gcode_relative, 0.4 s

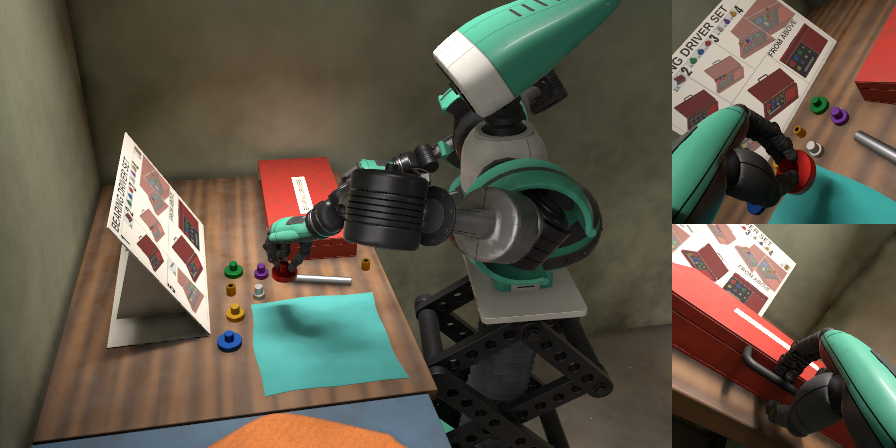R 311 -408 44, 59 12 -79, 78 15 61, 25, tips 15 26 124, 24 67 125, 6 66 125, -10 40 66, -22 39 59. L 442 14 116, 16 -6 -98, -90 39 -17, 9, tips 14 -34 124, 23 -56 124, 6 -60 125, -10 -43 56, -22 -42 51. Base. Camera 337 1019 810, 1 -86 -51, -100 -2 3

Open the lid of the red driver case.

T1 G91 G1 X-0.1 Y0.0 Z-0.4 A0.0 B0.0 C0.0 S17.7
T1 M100 (thumb) -0.2 3.9 0.0
T1 M100 (index) 0.0 -4.2 0.0
T1 M100 (middle) 0.0 -4.4 -0.1
T2 G91 G1 X0.0 Y0.0 Z0.0 A0.0 B0.0 C0.0 S0.0
